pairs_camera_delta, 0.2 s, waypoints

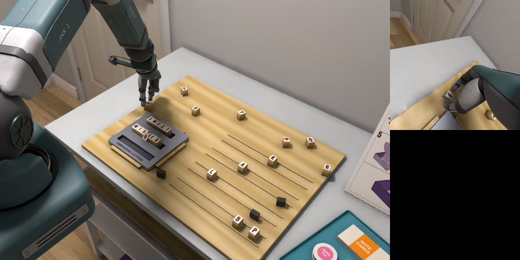R -154 -98 1250, -15 85 50, 38 -41 83, 18, tips 16 23 125, 16 70 126, 6 44 74. Base. Camera 1627, -1 -74 -68

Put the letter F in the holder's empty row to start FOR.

position x=+0 y=+8 z=+8 rotation rx=-0.2 ry=-0.2 rz=-0.1 grip=+1 thumb thumb_x=+0 thumb_y=+0 thumb_z=+0 index index_x=+0 index_y=+0 index_z=+0 middle middle_x=+0 middle_y=+0 middle_z=+0
